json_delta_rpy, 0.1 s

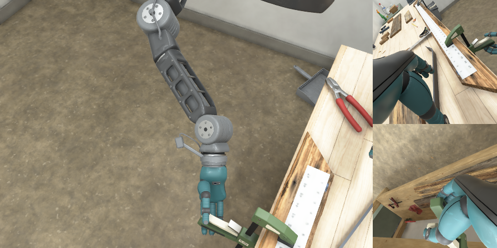R 732 114 806, 91 41 5, 1 10 -99, 42, tips 15 20 123, 20 76 125, 4 78 125, -12 76 121. L 485 365 1038, 0 0 -100, -100 0 0, 96, tips 15 12 123, 21 -106 124, 4 -106 125, -13 -107 122. Camera 1029 220 1630, -52 -28 -81, -47 88 0

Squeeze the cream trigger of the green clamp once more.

{"right": {"position": {"x": -1.5, "y": -0.9, "z": -8.5}, "grip": 0.00}}
